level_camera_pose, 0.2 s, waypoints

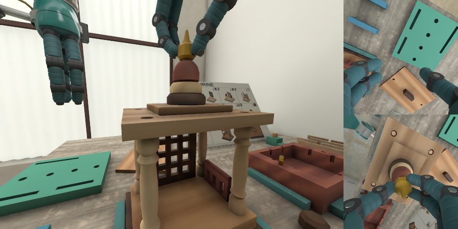R 23 -71 180, -3 100 3, -75 -4 66, 15, tips 0 -15 145, 12 17 146, -12 17 146. L -194 -5 230, 0 100 0, -68 0 73, 55, tips 0 36 145, 12 -35 147, -12 -35 147. Base. Camera 198, 0 14 99, 100 0 0
R506482295497600503425496566015t500500500i500500500m500500500 L451499307500600500432500573055t500500500i500500500m500500500 B500500500

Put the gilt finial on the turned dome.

R506483295499600504462496593000t500516493i500488495m500487495 L451499308500600500432500573055i500499500
